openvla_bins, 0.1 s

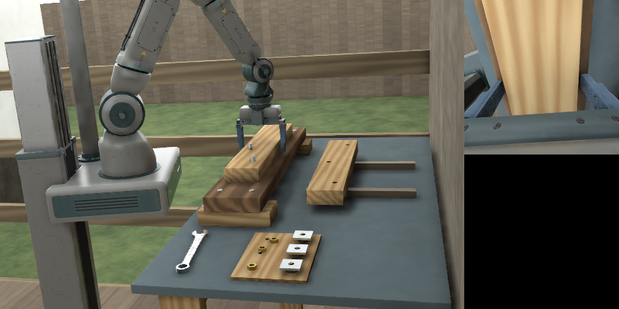R 87 -19 1751, 7 96 27, 96 1 -28, 110. Base. Camera 553, -8 -96 -27

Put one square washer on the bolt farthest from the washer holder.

127 117 123 128 130 129 255 128 128 128
